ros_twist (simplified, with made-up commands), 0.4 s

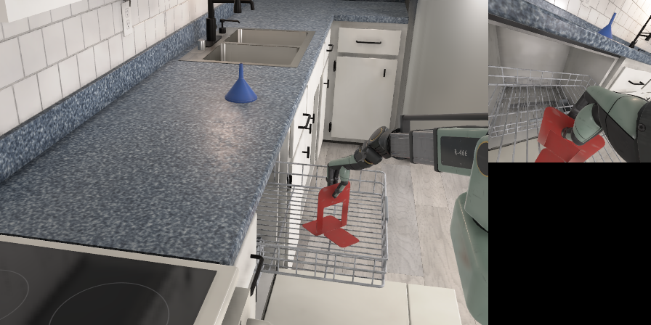R 405 -563 738, 20 17 -97, 78 -62 6, 1, tips 15 35 124, 21 51 126, 3 50 124, -12 48 122. Camera 349 937 1518, 19 -89 -42, -98 -22 0

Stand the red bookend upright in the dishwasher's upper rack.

twist: {linear: {x: 0.000, y: 0.000, z: 0.001}, angular: {x: 0.00, y: 0.00, z: 0.00}}
gripper: {position: 0.023}
thumb: {thumb_x: 0.000, thumb_y: -0.029, thumb_z: 0.000}
index: {index_x: -0.001, index_y: 0.040, index_z: -0.002}
middle: {middle_x: 0.000, middle_y: 0.034, middle_z: 0.002}
ring: {ring_x: 0.000, ring_y: 0.035, ring_z: 0.001}
